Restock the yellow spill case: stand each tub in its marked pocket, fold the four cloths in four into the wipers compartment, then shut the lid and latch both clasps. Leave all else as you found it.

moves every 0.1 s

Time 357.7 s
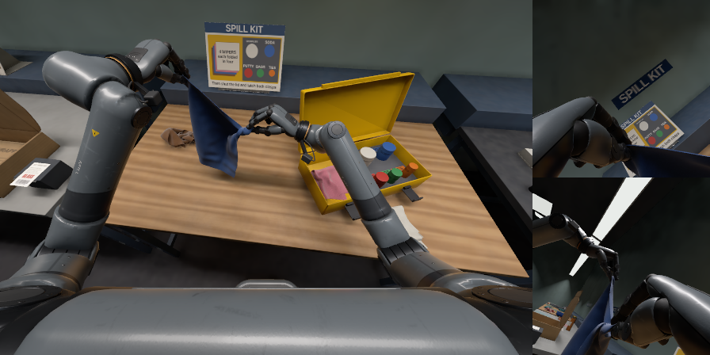C555 R491589357413545518461413530000t517540624i524553625m506548625r486543556e581611266 L447557367519576562479565427000t517459625i524447626m506454624r486457556e399598263 E500555

R491507502491505504500 L507490501498492501500
R492506503491505504500 L507490501498492501500
R492507502492505505500 L507490501498493501500
R492507502492506505500e499503496 L507490501498493501500
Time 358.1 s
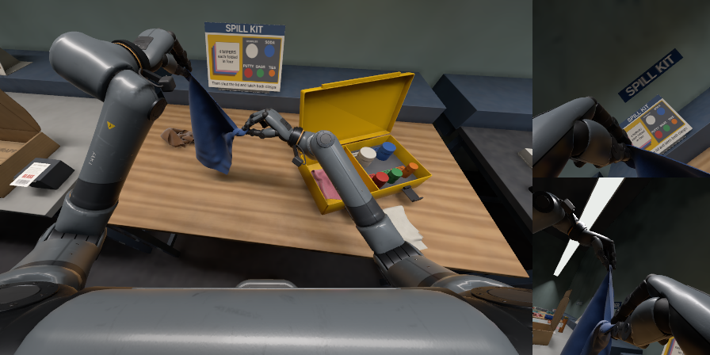C555 R486592358411541519471416545000t517540624i524553625m506548625r486543556e579613264 L450553368510578561488562423000t517459625i524447626m506454624r486457556e401595271 E500555

R491507502491506504500 L507490500498492500500
R491507502491505504500 L507490500498492500500
R492507502492505505500 L507491501498492501500
R492507503492506505500 L507491501498493501500
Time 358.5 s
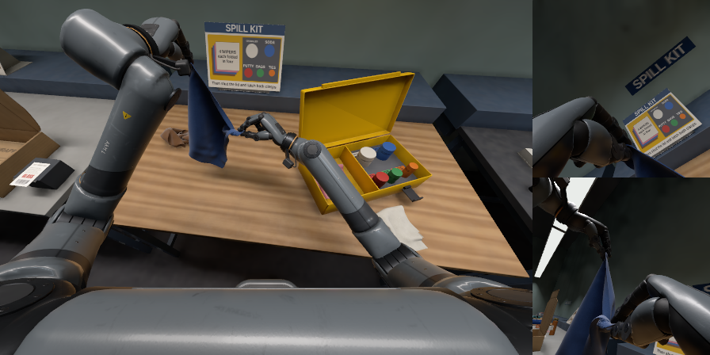C555 R483595359410537521481421558000t517540624i524553625m506548625r486543556e579614263 L453549368502580560497560420000t517459625i524446626m506454624r486457556e404591279 E500555

R491507502492506504500 L506491501498494500500
R492507502492505504500 L505492500498494500500
R493506501493504503500 L504494500498495501500
R495504501495503502500 L503495500499497501500
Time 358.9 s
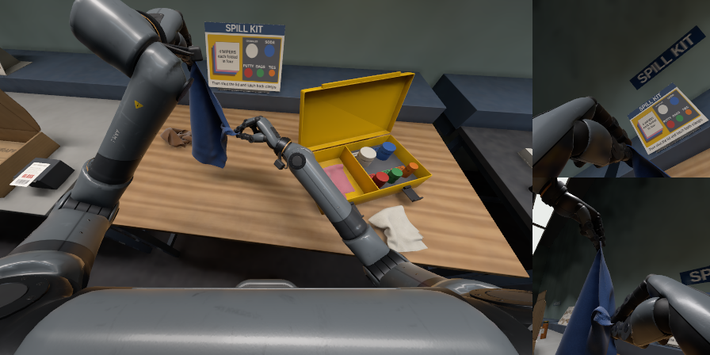C555 R479597360409535523489427567000t517540624i524553625m506548625r486543556e574616260 L455546369497582557503557418000t517459625i524446626m506454624r486457556e407587285 E500555

R497503501497502502500 L503496500500498500500
hold
R500501500499501500500
hold
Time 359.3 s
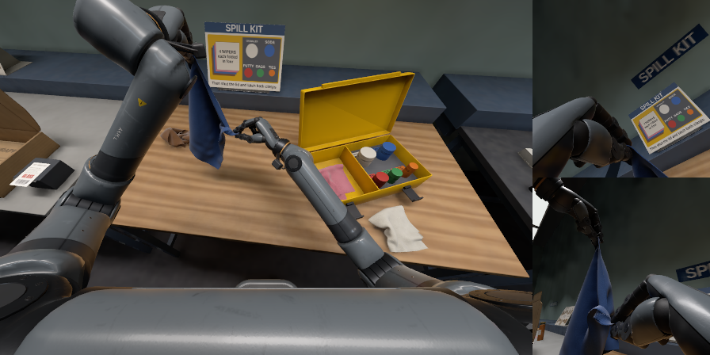C555 R479598360409534524491428569000t517540624i524553625m506548625r486543556e570618258 L455545369496582558504558418000t517459625i524446626m506454624r486457556e408586286 E500555

hold
hold
Re506498503
Re519492510
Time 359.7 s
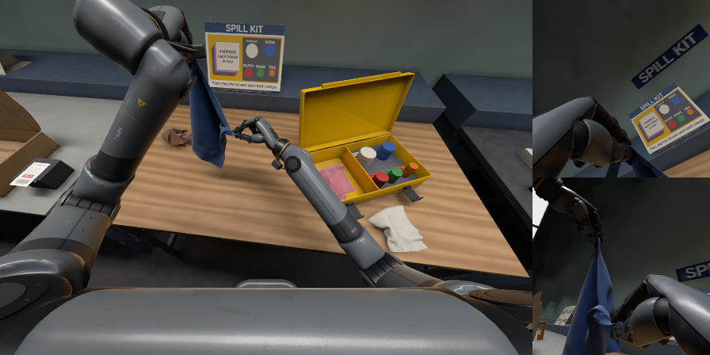C555 R479598360409534524491428569000t517540624i524553625m506548625r486543556e571617258 L455545369497582558504558418000t517459625i524446626m506454624r486457556e408587286 E500555

Re526487515
Re524487515
Re518489512
hold
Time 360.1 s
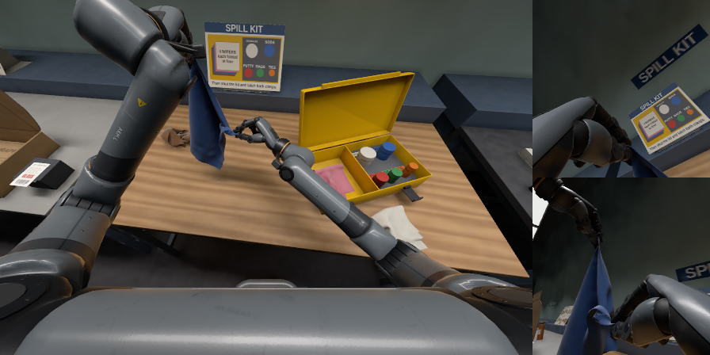C555 R479598360409535524491428569000t517540624i524553625m506548625r486543556e580613264 L455545369496582558504558418000t517459625i524446626m506454624r486457556e407587286 E500555

Re507495506
hold
hold
hold
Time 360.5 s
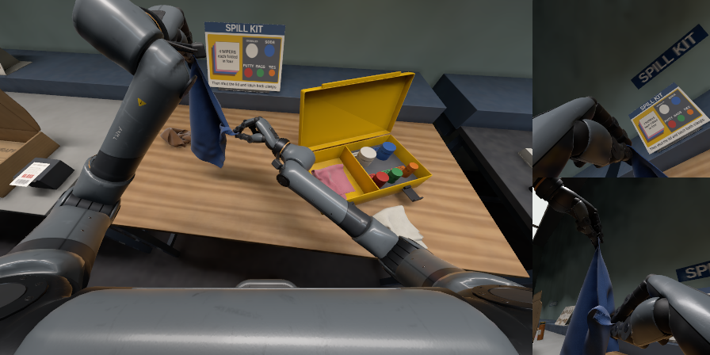C555 R479597360409534523491428569000t517540624i524553625m506548625r486543556e582611266 L455545369496582558504558418000t517459625i524446626m506454624r486457556e408586286 E500555

hold
hold
hold
Re494502500
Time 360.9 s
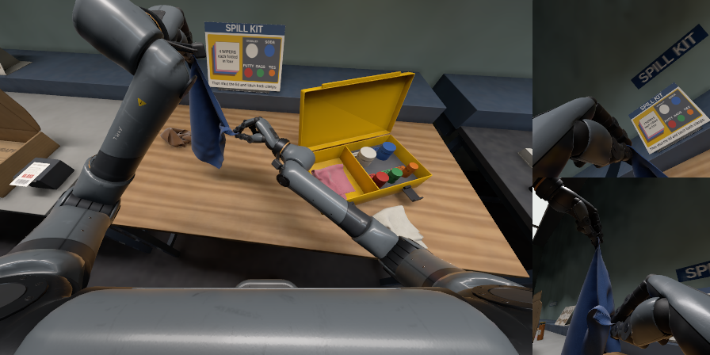C555 R479597360409534524491428569000t517540624i524553625m506548625r486543556e582611266 L455545369497582558504558418000t517459625i524446626m506454624r486457556e408586286 E500555

Re492503499
Re489505498
R500500500e485507496
Re482509494
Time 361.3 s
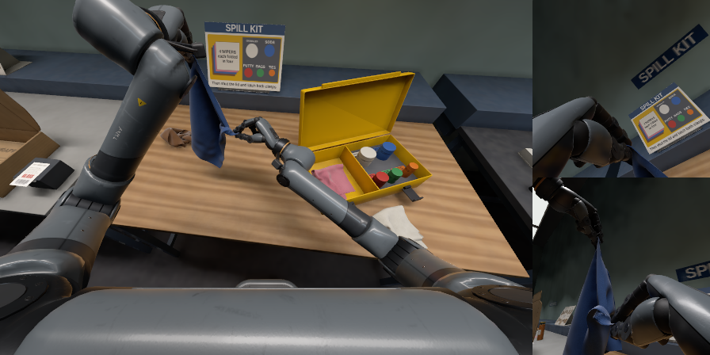C555 R479597360409534524491428569000t517540624i524553625m506548625r486543556e582611266 L455545369497582558504558418000t517459625i524446626m506454624r486457556e408586286 E500555

Re477511492
Re472514489
R501500500t501516494i499493497m500496496r500500502e470515488
Rt500499498i501506500m500510499r500499505e470515488
R502500500t500483499i501512499m500522500r500498508e471515487
R503500500t499478500i502517500m500519500r500499505e471515487
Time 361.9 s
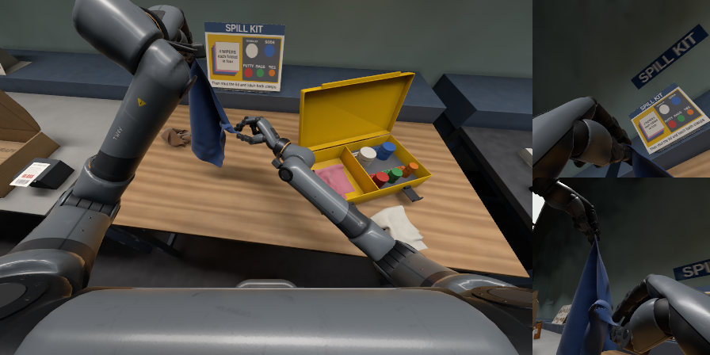C555 R479598361409535524492429570014t517532624i525562625m506563625r487541563e580613264 L455545369496582558504558418000t517459625i524446626m506454624r486457556e407587286 E500555

Rt499481500i502517499m500516500r500499505e482508494
R502498497501500500500t500492500i501509500e493502502
R503501499499502501500t500498500m500504500e497500503
R503501498497503502500r500500501e496501500
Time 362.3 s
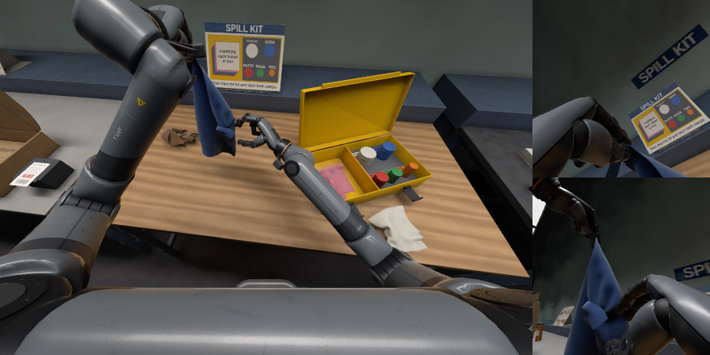C555 R480598360409534525493429570038t517520624i526574625m506574624r487540566e576616260 L455545369497582558504558418000t517459625i524446626m506454624r486457556e408586286 E500555

R503501497495503503500e495502497
R504502496494504505500e494503495
R504502495493505505500e494504493
R505502495493506505500e493504492
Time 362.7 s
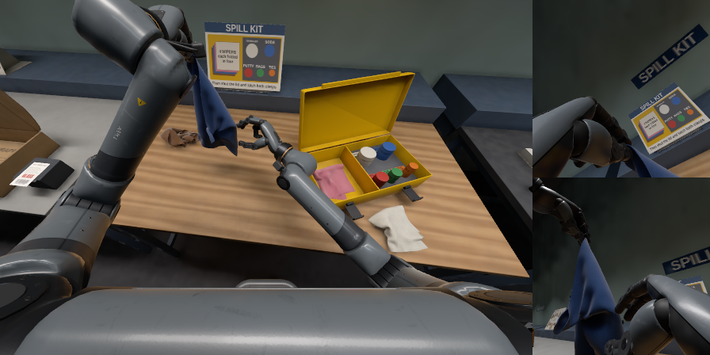C555 R482598359409531527501436577038t517520624i526574625m506574624r487540566e576617256 L455545369497582558504558418000t517459625i524446626m506454624r486457556e408586286 E500555

R505503496493506506500e493504491
R504502495493505506500e493504491
R503503495492505506500e493504489
R503503496492505506500e493504488
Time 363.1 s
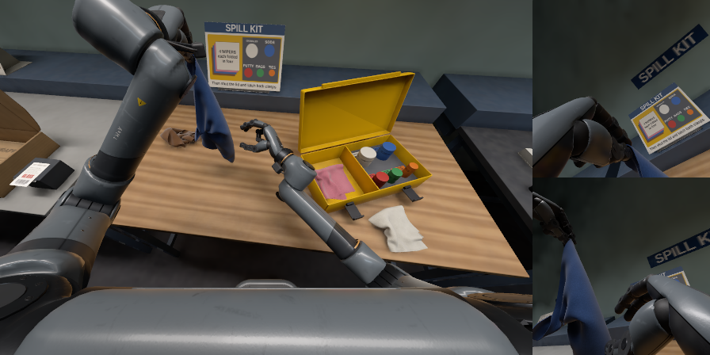C555 R484599357409527531513446583038t517520624i526574625m506574624r487540566e574619252 L455545369497582558504558418000t517459625i524446626m506454624r486457556e408586286 E500555

R504503496493505506500
R505501496493505505500
R505502496493505505500
R505502496493505505500
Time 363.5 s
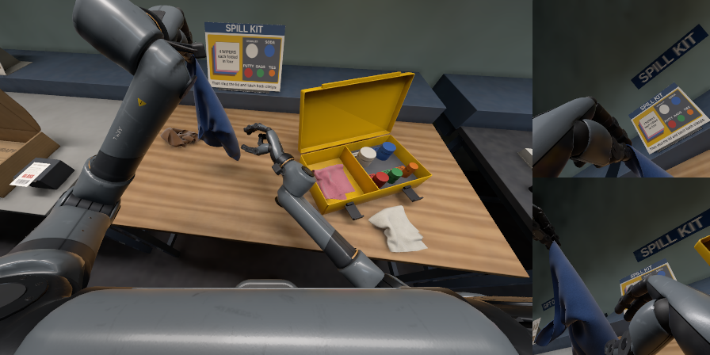C555 R486601356410524536523456587038t517520624i526574625m506574624r487540566e571620246 L455545369497582558504558418000t517459625i524446626m506454624r486457556e408586286 E500555

R505502496493505505500
R504502496493505505500
R504502496493505505500e495502490
R504502496492506505500e497501491
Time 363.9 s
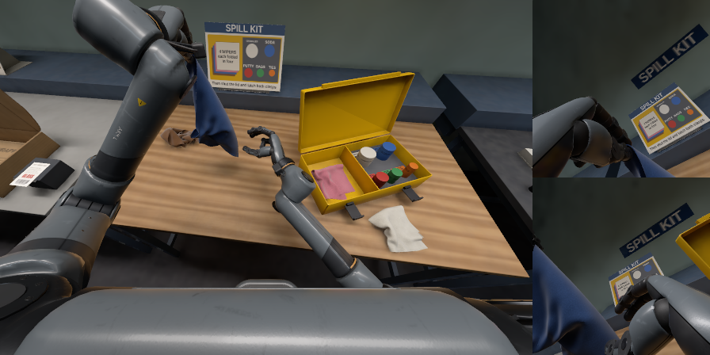C555 R488601354411521540532468589038t517520624i526574625m506574624r487540566e569622241 L455545369497582558504558418000t517459625i524446626m506454624r486457556e408587286 E500555

R505502496492506505500
R505502496493505505500
R504502496493505505500
R503502496493505505500
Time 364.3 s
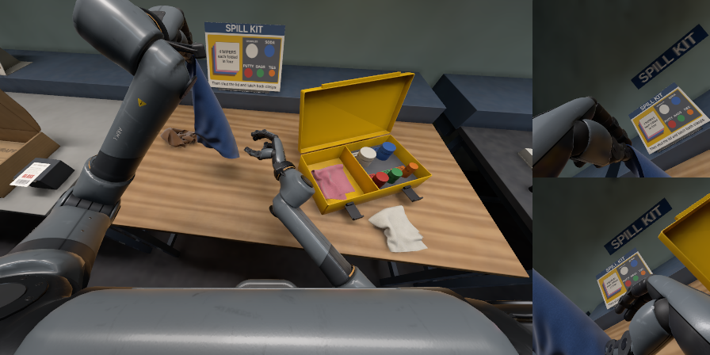C555 R490602353413519545542481589038t517520624i526574625m506574624r487540566e567622237 L455545369497582558504558418000t517459625i524446626m506454624r486457556e408587286 E500555

R504503496493505505500
R504502496493505505500e497501494
R504502497493505504500e501500497
R505501497493505504500e501500498
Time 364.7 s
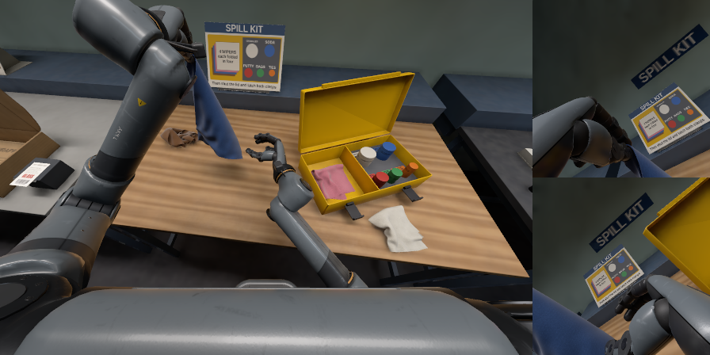C555 R492603352415518549548492587038t517520624i526574625m506574624r487540566e565622234 L455545369497582558504558418000t517459625i524446626m506454624r486457556e408586286 E500555

R504501497494504504500e502500498
R502502498496503503500e503500500
hold
hold
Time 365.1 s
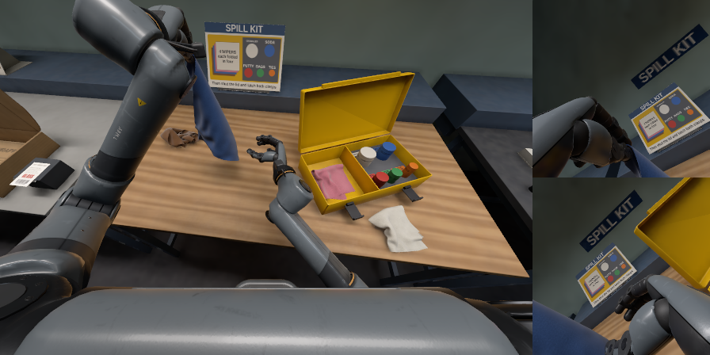C555 R493604351416518552552500585038t517520624i526574625m506574624r487540566e566622233 L455545369497582558504558418000t517459625i524446626m506454624r486457556e408586286 E500555

hold
hold
hold
hold
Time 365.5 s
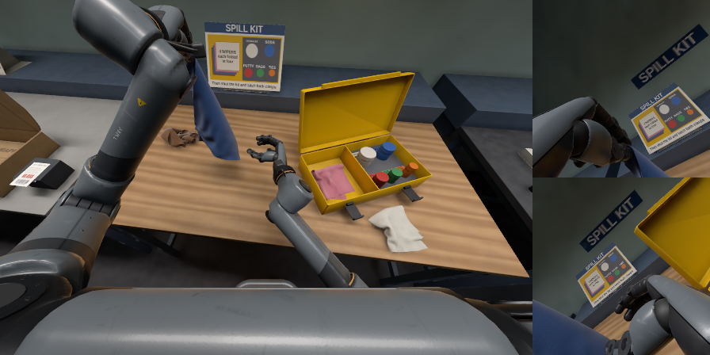C555 R493604351416518552552500585038t517520624i526574625m506574624r487540566e566622234 L455545369497582558504558418000t517459625i524446626m506454624r486457556e408586286 E500555

hold
hold
hold
hold
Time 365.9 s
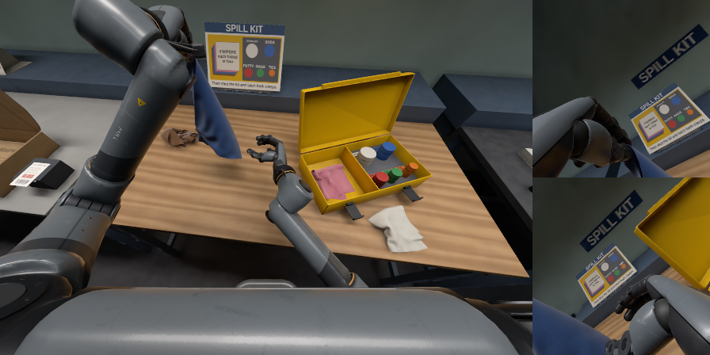C555 R493604351416518552552500585038t517520624i526574625m506574624r487540566e566622234 L455545369497582558504558418000t517459625i524446626m506454624r486457556e408586286 E500555

hold
hold
hold
hold
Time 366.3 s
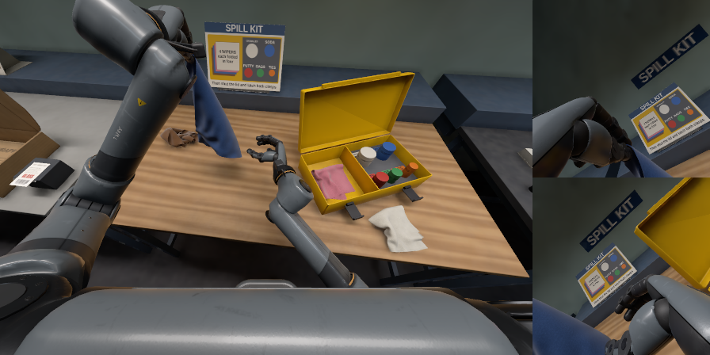C555 R493604351416518552552500585038t517520624i526574625m506574624r487540566e566622234 L455545369497582558504558418000t517459625i524446626m506454624r486457556e408586286 E500555

hold
hold
hold
hold
